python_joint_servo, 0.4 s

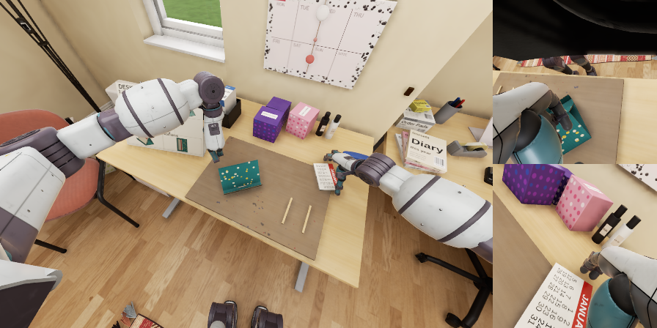R joints 49 59 -53 107 32 -50 45, 658 -311 25, 1 0 -100, 99 13 1, 119, tips 21 -30 143, 30 146 143, 6 146 144. L joints 77 44 -65 102 82 -99 -102, 634 208 156, 34 16 -93, 85 38 37, 33, tips 24 -21 139, 23 -95 140, 8 -54 93. Torso joints 497. Base. Head 8 55. Camera 176 10 719, 57 8 -82, 14 -99 0
right.servo_j([0.848, 1.032, -0.922, 1.872, 0.558, -0.881, 0.781])
right.gripper.move(0.119)
right.move_thumb(0.021, -0.030, 0.143)
right.move_index(0.030, 0.146, 0.143)
right.move_middle(0.006, 0.146, 0.144)
left.servo_j([1.347, 0.772, -1.133, 1.781, 1.429, -1.724, -1.788])
left.gripper.move(0.033)
left.move_thumb(0.024, -0.021, 0.139)
left.move_index(0.023, -0.095, 0.140)
left.move_middle(0.008, -0.054, 0.093)
torso.move(0.497)
base.move(0.000, 0.000, 0.000)
head.move(0.141, 0.953)

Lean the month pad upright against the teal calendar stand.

right.servo_j([0.848, 1.027, -0.939, 1.857, 0.542, -0.864, 0.791])
right.move_thumb(0.021, -0.029, 0.143)
right.move_index(0.030, 0.140, 0.147)
right.move_middle(0.006, 0.141, 0.147)
left.servo_j([1.345, 0.772, -1.134, 1.780, 1.429, -1.723, -1.789])
left.move_thumb(0.023, -0.021, 0.138)
left.move_middle(0.008, -0.053, 0.093)
